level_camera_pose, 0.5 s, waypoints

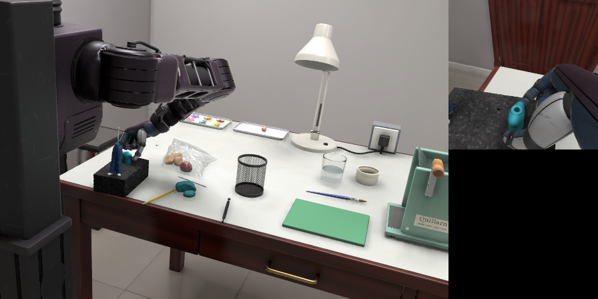R -229 514 1237, -25 81 -53, -90 0 43, 21, tips 12 15 105, 12 61 106, 5 37 56, -8 34 50, -18 34 45. Camera 585, 3 36 93, 100 -8 0
R443628559475581447410500543021t500500500i500500500m500500500r500500500l500500500

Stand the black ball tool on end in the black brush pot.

R443625559475581447409500542024t501499500i500503500m500500506r500500505l500499504
